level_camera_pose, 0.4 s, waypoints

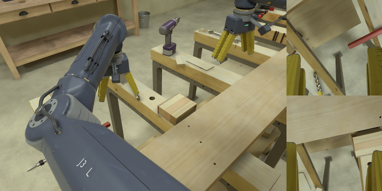R 323 375 698, 0 100 0, -94 0 -35, 110. L -112 454 588, 0 100 0, -96 0 -28, 100. Camera 668, -3 62 79, 100 5 0
R581594425500600500406500465110 L472614397500600500404500472100

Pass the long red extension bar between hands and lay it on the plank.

L462619394498600501400498497084
